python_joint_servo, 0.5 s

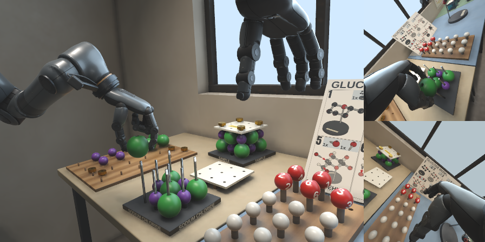R joints -5 135 -15 134 65 -21 72, 502 -340 293, 0 0 -100, 100 0 0, 96, tips 17 -13 122, 29 106 123, 6 107 125, -18 107 121. L joints 26 31 -60 127 13 -81 47, 429 -37 163, -1 0 -100, -86 52 0, 29, tips 17 -15 124, 26 -75 125, 6 -45 63, -14 -43 56. Torso joints 735. Base. Camera 174 -570 329, 57 80 -20, 80 -59 -8
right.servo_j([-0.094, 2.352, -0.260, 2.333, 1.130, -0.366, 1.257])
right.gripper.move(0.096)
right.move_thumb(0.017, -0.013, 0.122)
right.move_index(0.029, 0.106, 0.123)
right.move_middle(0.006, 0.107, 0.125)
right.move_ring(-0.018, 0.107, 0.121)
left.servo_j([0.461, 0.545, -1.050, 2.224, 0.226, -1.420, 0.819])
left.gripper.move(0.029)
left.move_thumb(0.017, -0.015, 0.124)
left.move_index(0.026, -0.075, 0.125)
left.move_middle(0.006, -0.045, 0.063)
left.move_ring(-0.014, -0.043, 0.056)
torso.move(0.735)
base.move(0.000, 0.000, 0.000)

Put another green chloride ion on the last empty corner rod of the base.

right.servo_j([-0.093, 2.352, -0.262, 2.334, 1.130, -0.366, 1.257])
left.servo_j([0.457, 0.544, -1.054, 2.200, 0.221, -1.396, 0.814])
left.gripper.move(0.014)
left.move_thumb(0.020, -0.031, 0.122)
left.move_index(0.025, -0.059, 0.122)
left.move_ring(-0.013, -0.043, 0.056)
